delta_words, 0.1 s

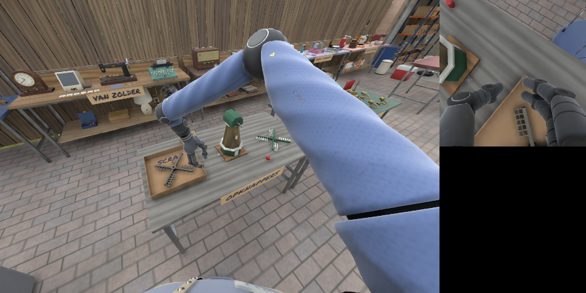R -102 646 579, 35 94 -1, -45 16 -88, 35, tips 0 -29 176, 15 28 178, -15 28 178. Base. Camera 772, 0 68 74, 100 0 0

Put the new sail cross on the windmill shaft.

R right 53 up 6 near 4 tipaway 2 cw 5 tipright 2 open 1t500500500i500500500m500500500 B500500500
